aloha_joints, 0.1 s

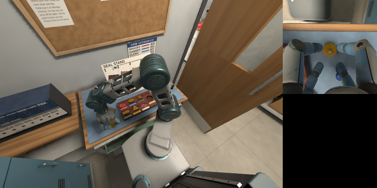R joints 45 -112 16 111 0 53 20, 316 210 78, 0 0 -100, 68 73 0, 53, tips 0 -36 157, 36 0 157, 0 37 157, -37 0 158. Torso joints 528. Base. Head -26 52. Camera 7 130 693, 55 -27 -79, -44 -90 0
[0.784, -1.952, 0.275, 1.942, -0.004, 0.927, 0.350, 0.33, 0.000, -0.036, 0.157, 0.036, 0.000, 0.157, 0.000, 0.037, 0.157, -0.037, 0.000, 0.158, 0.528, 0.000, 0.000, 0.000, -0.453, 0.911]

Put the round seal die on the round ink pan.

[0.785, -1.952, 0.274, 1.944, -0.005, 0.924, 0.345, 0.33, 0.000, -0.034, 0.157, 0.033, 0.000, 0.157, 0.000, 0.034, 0.157, -0.034, 0.000, 0.157, 0.528, 0.000, 0.000, 0.000, -0.453, 0.911]
